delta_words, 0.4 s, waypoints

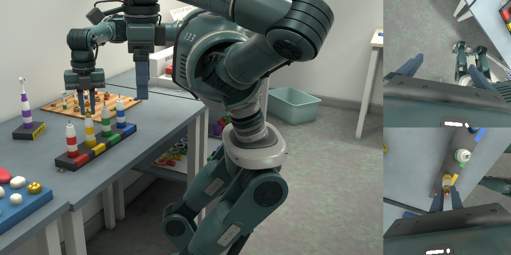R -303 440 1118, 0 100 0, 97 0 24, 18. L -92 243 767, 0 100 0, -8 0 100, 110. Base. Camera 1381, 1 40 92, 100 -1 0

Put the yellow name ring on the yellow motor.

R down 4 tipaway 0 close 5 B501500500
